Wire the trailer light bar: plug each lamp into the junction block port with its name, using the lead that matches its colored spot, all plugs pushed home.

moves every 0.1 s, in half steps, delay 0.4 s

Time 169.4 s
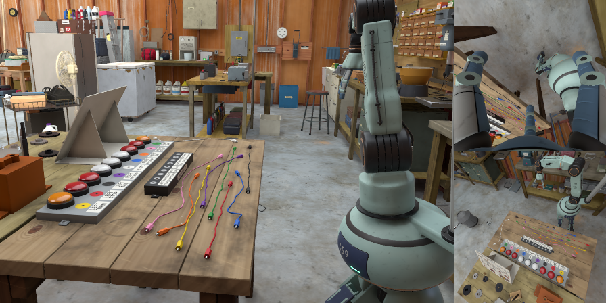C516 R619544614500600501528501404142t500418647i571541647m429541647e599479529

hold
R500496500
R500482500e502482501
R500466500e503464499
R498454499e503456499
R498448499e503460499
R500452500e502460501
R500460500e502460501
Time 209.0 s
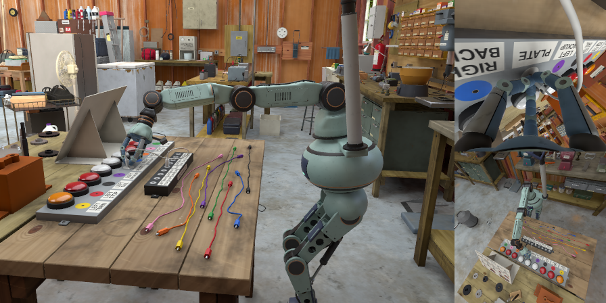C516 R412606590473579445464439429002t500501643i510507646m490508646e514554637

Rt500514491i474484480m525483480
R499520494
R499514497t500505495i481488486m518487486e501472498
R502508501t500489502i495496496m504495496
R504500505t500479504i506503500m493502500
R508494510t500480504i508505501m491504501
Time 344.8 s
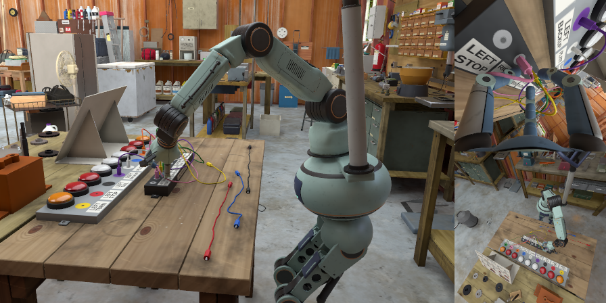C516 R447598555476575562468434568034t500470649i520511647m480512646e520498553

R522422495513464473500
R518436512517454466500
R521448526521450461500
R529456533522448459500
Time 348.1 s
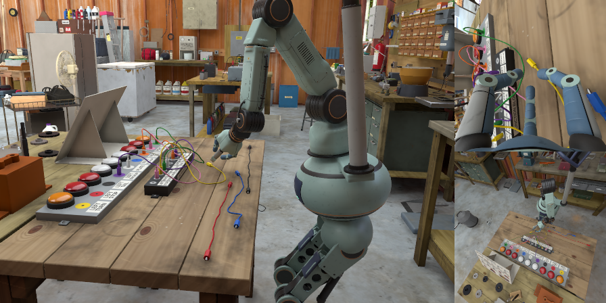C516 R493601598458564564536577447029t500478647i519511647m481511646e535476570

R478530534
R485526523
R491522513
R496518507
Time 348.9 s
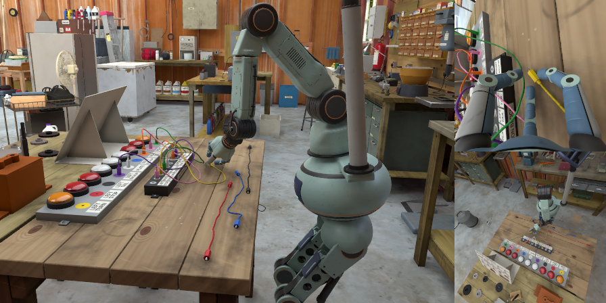C516 R486610609457564563536577447029t500478647i519511647m481511646e524485575

Rm500500501
Ri500502500
Rt500506500i495499500m504499501
R500506500m504498500
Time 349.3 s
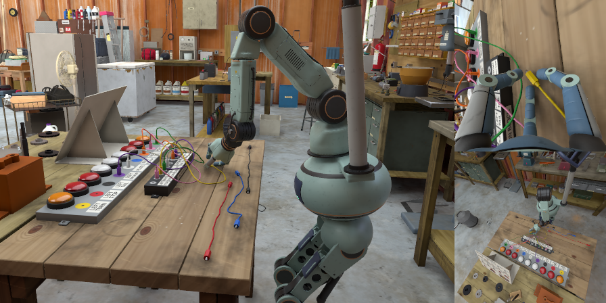C516 R486612609457564563536577447028t500478647i519510646m481510646e523485575

R500508500t500506500m505498500
R500508500t500501500i499501500m502501500
R498510499t500508496i491497496m511496495
R498510499t500516491i481491489m520491488
R499510502t500521488i474489483m526488482
Rt500514492i476491485m523491485
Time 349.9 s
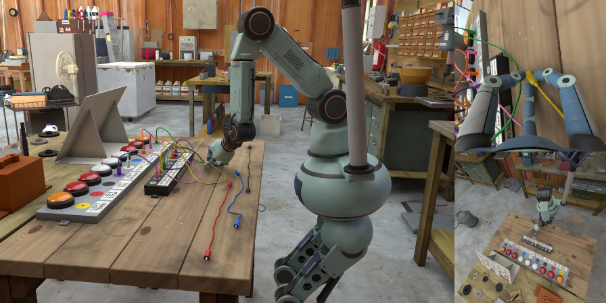C516 R486612609457564563536577447016t500484647i515506646m485506646e522486575

Ri478494487m521494487
Rt500512494i480495488m520494488
Rt500511494i481495489m519495489
Rt500513492i478494486m522493486
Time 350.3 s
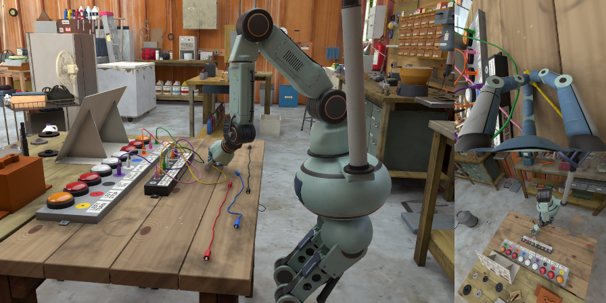C516 R486613609456564563535577447003t500492643i511501643m490501643e521487575

R500508500t500519487i471490478m529489478
Rt500520486i470489476m530489476
R500510500
R500508500
R502500501i469490476
R503488499
R506464499497502501500
R509440494494504506500t500516489i469488474m531488474
R507416478486512515500
R503402459479520522500
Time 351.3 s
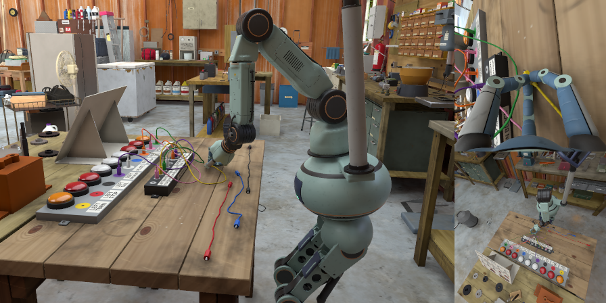C516 R486613609456564563536577447002t500494642i510501643m490501643e523486575

R494404439473526530500
R482416424469528533500
R468432413467530533500
R456448410465530532500
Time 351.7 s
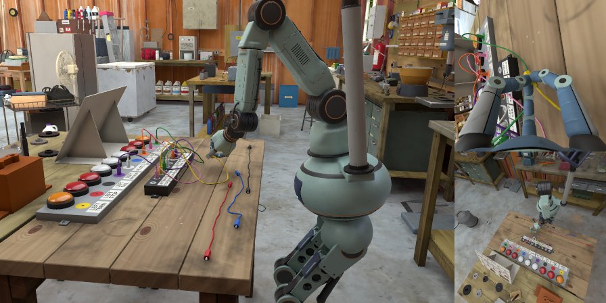C516 R487598606455565561526575439002t500495641i510502643m490502643e540472577

R443464408463532531500
R433476409462532533500t500515490i468489474m532488474
R427488414463532531500
R423494417462532530500
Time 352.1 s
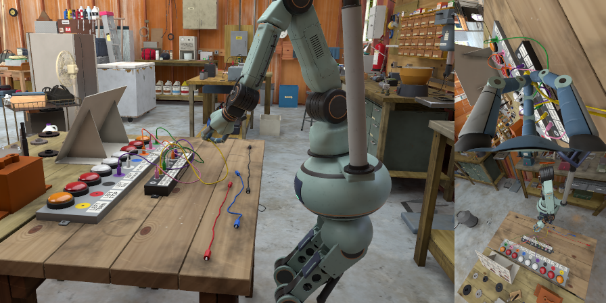C516 R483582591452567556498563422002t500495641i510502643m490502643e552466578

R423496417462532530500
R425496418463532528500
R425496421461532527500i467489473m532489473
R424496419459532526500
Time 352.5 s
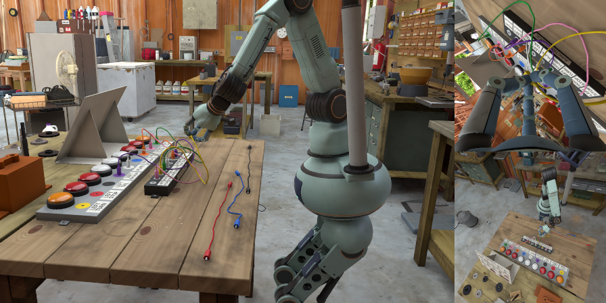C516 R467576568448570549461531413002t500495641i510502643m490502644e547469571

R425496421460532524500
R425496421460532524500
R425496421460532524500
R424498422459532523500t500514491i467489472m533489472
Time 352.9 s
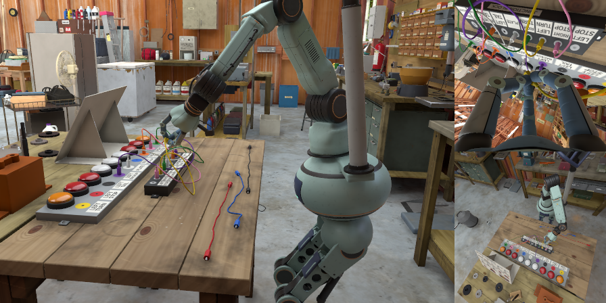C516 R450575550445572541436495423001t500495641i510502643m490502644e538476563

R424498422457534522500
R426498423458534520500
R426502423459534519500
R429508425458532518500
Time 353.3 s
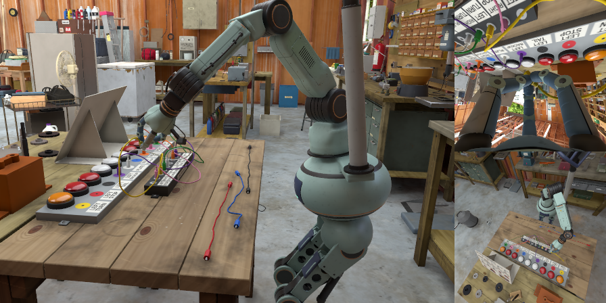C516 R433574532442574534423463448001t500495641i510502643m490502644e529487554

R433528430460530517500
R439554436464528515500t500513492i466489471
R452584450471522512500
R467600467480516509500
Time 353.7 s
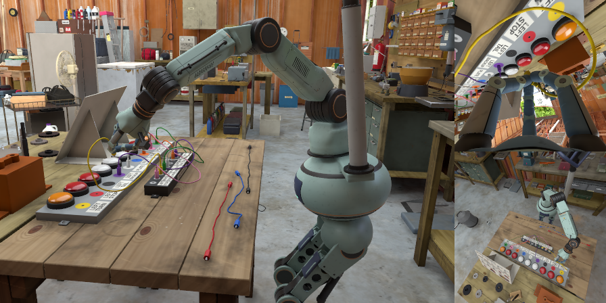C516 R419574517440575528420443481001t500495642i510502643m490502644e523498547

R480586482490508505500
R490560493495502504500m534489471
R497534498
R500518500
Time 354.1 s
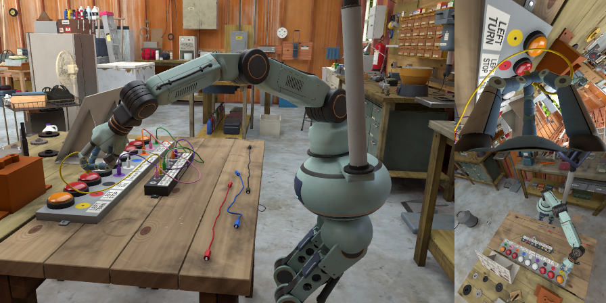C516 R406584502437575520426434515001t500495642i510502643m490502644e515520539

R500508500
R499504502t500512493i465489470m534489470
hold
hold
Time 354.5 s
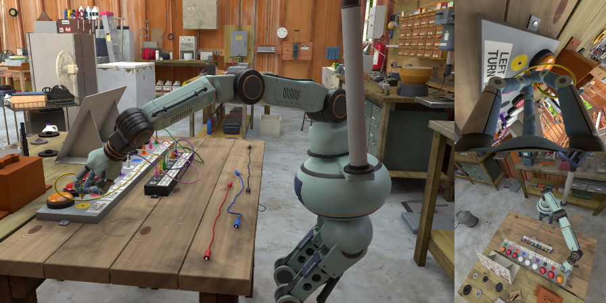C516 R403599500436574519429433521001t500495642i510502643m490502644e512532536

hold
R500506496503500499500
R501512491506500499500
R500512493504500500500
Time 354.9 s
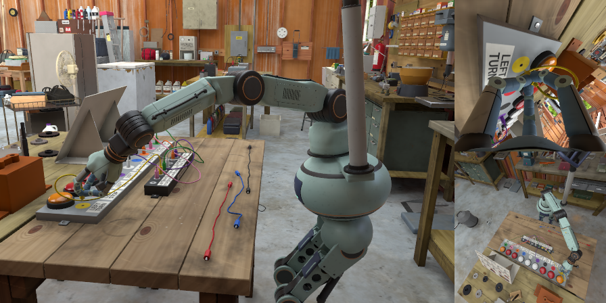C516 R403599500436574519429433521002t500495642i510502644m490502644e512532536

R501510498
R500510500t500511493i465489469m535489469
R500512500
R500514500
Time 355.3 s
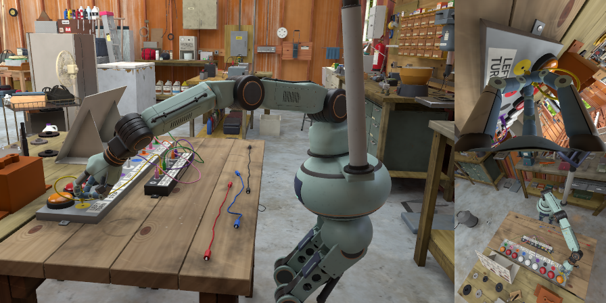C516 R403601499436574521428433519002t500495642i510502644m490502644e512536535

R500516500501500498500
R499520502t500510494i465490470m534489471
R499524502
R499524502t500517488i470486475m530485475
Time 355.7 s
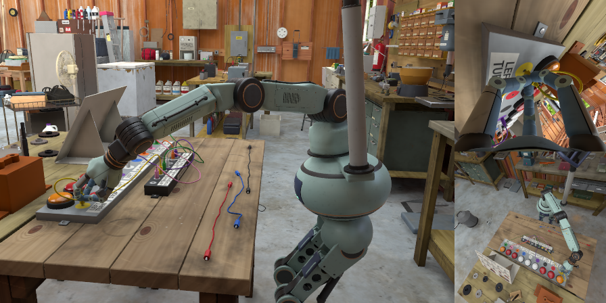C516 R403603499435574521429432519001t500495642i511502644m490503644e512537535

R499524502
R498522503
hold
hold
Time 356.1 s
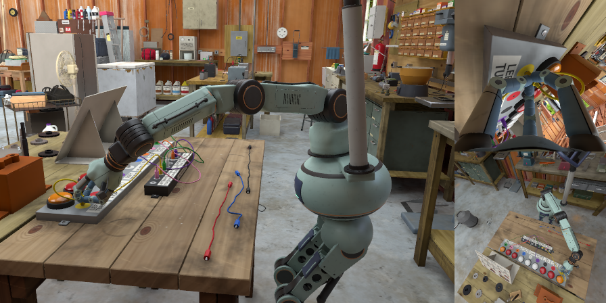C516 R403604498436574521429432519001t500496641i510503644m490504644e512539534

R500510500t500512491i473487478m527486478
R500504500t500501498i485494490m514493490
R498502499t500487504i502504500m497503500
Rt500482506i509508503m491508503
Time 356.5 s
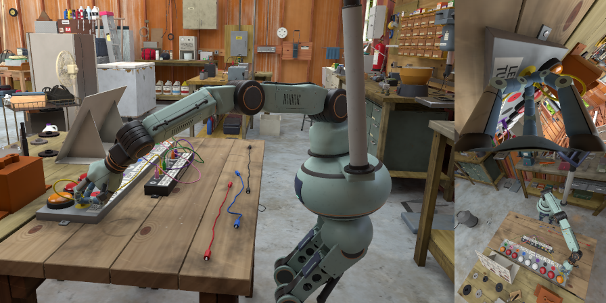C516 R403605499435573521429432519000t500497641i510504644m490504644e512539534

R501502498t500484505i510510504m490510504
R503498499i510509503m491509503
R506494499t500492502i503503501m496503501
R509486497t500492503i500499500m500499500
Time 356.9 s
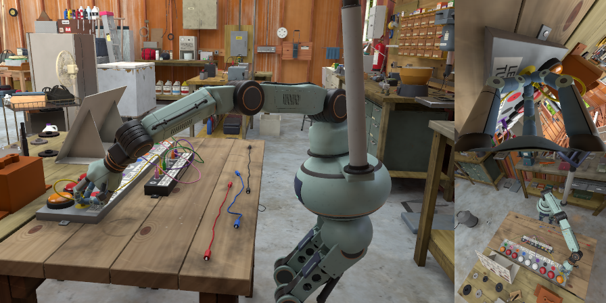C516 R403605498436574521428433519012t500486644i512505644m487505644e512539534

R519478493
R524468492t500499501
R532462492498502499500t500502500
R535456490495502497500t500502499
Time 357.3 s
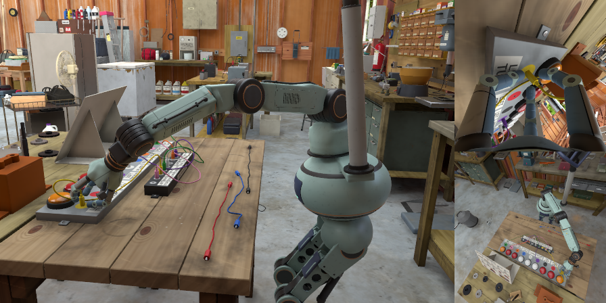C516 R404603498436574521428433519031t500478646i520512647m479512647e513536534

R542438487487502494500
R548422486480504490500t500501499
R543416485470508483500
R535426487462510478500
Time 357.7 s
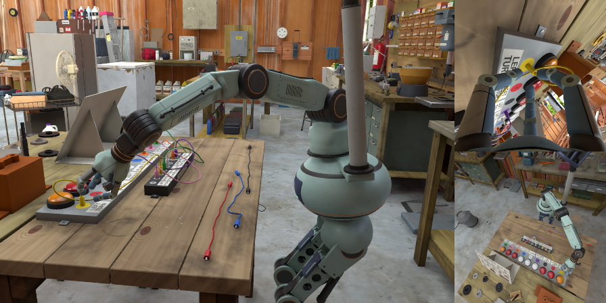C516 R411595496437575520428434521029t500477647i519511647m481511647e516524535

R538434486456510476500
R547444483455508473500
R559462479455508471500
R567480474456508469500
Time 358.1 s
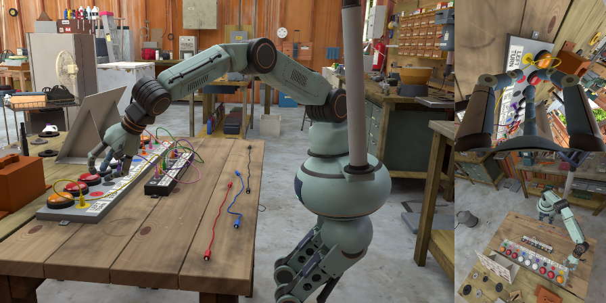C516 R420578492446584506423448537028t500478646i519511647m481511647e521506541

R572496473457508467500
R575504472458510466500
R575510472459514464500
R575514470462516463500
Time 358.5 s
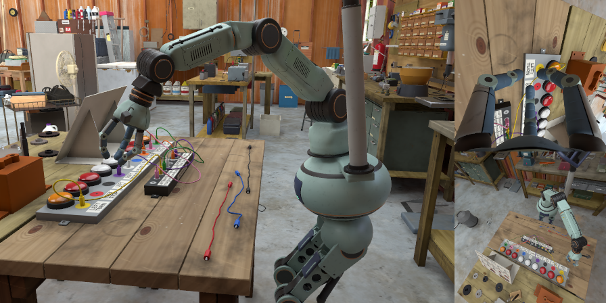C516 R434570487463591479419479555028t500478646i519511647m481511647e525494549

R577516469463518462500
R580516468463520462500
R582518470465522463500
R580522468467526462500
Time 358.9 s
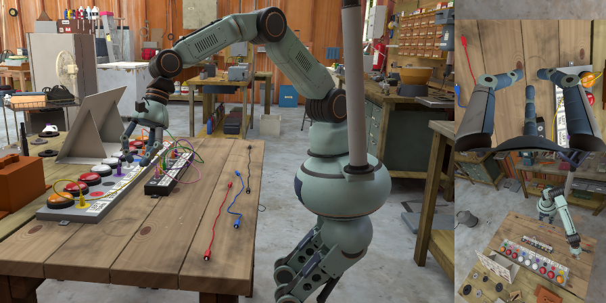C516 R451571480482587455425518563028t500478646i519511647m481511647e529487554

R577536466473530461500
R572546466477530461500
R566558469481532464500
R557568470485536464500
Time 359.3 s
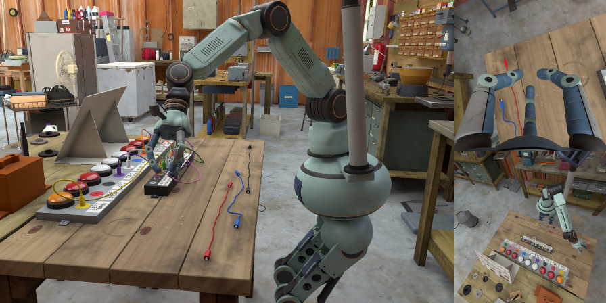C516 R469575472495575435446553565028t500478646i519511647m481511647e532483557

R549574472490534467500
R541574474494530472500
R529560481498524482500
R519540489498516489500
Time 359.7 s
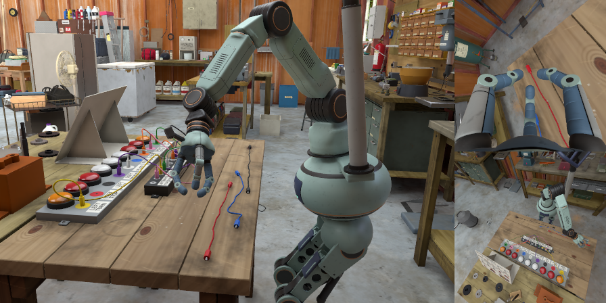C516 R484587465497566425481573565028t500478646i519511647m481511647e532485553

R512520493
R504506498
hold
hold
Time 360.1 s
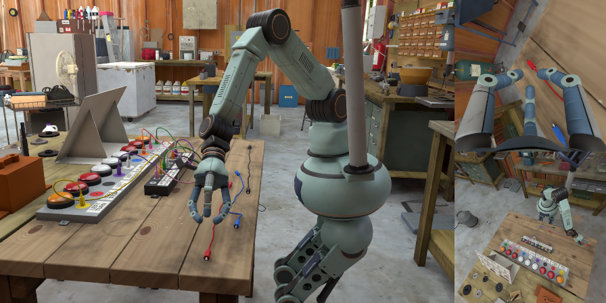C516 R491600460493564424505577564028t500478646i519511647m481511647e530491546

hold
R499506487501500498500
R497512472
R497522457500502500500
R498528451500502500500
R500528460
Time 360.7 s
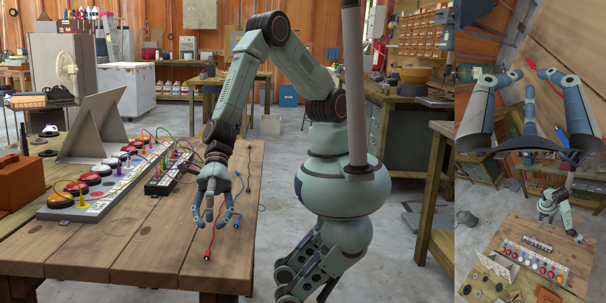C516 R491601460493564424505577564028t500478646i519511647m481511647e530492545

R499526473
R498522484
R499518490
R499512494
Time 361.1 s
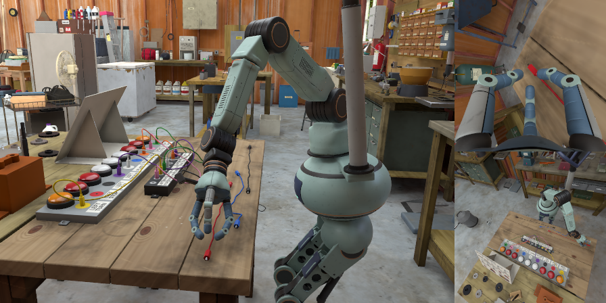C516 R491606451493565424507576564028t500478646i519511647m481511647e529497540

R499508497
Ri500501500
hold
Rm500501500
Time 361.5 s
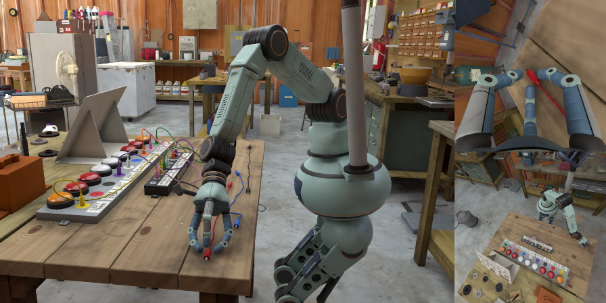C516 R490611447493565424507576564028t500478646i519511647m481511647e528502536

Ri500502501m500502500
Rt500504500i496500501m505499500
R500506500
R500510500t500504500i495499500
R500510500t500504500i496499500m504499500
R501512498t500503499i495499498m505499498
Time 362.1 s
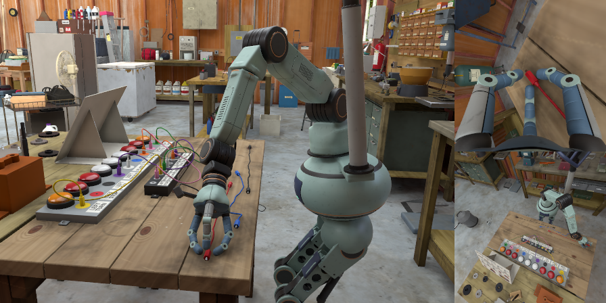C516 R490611447493565424506576564026t500479646i518509646m481510646e528502536

R499512497t500512494i484494491m516493491
R499510497t500520488i474489482m525488482
R500508500t500520488i472488480m527488480
Rt500515491
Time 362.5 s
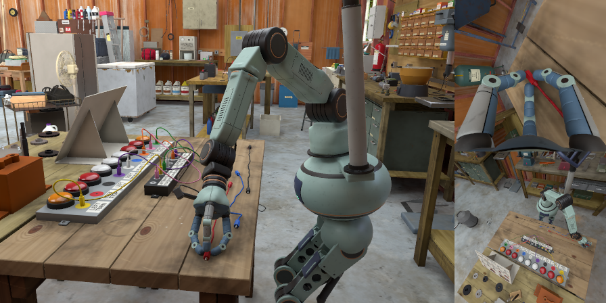C516 R490613447493564424506577564014t500484646i514504646m486505645e527503535

Rt500514492i475492483m525492483
Rt500513492m525493484
Rt500516490i473491480m527491481
R500508500t500518488i471489477m530490477
